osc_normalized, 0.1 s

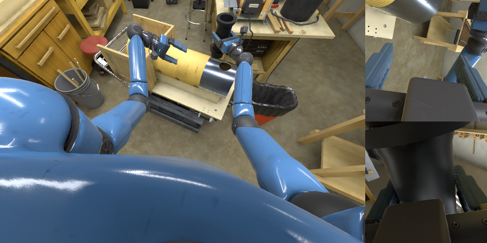R 835 14 963, 79 61 0, -61 79 0, 79. L 661 196 923, 25 -82 -51, -4 -53 85, 94. Base. Camera 90 14 1390, 40 12 -91, 28 -96 0

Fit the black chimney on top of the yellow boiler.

[0.000, 0.000, 0.000, 0.000, 0.000, 0.000, -0.47, 0.000, 0.000, 0.000, 0.000, 0.000, 0.000, -1.00, -0.006, -0.037, -0.019]
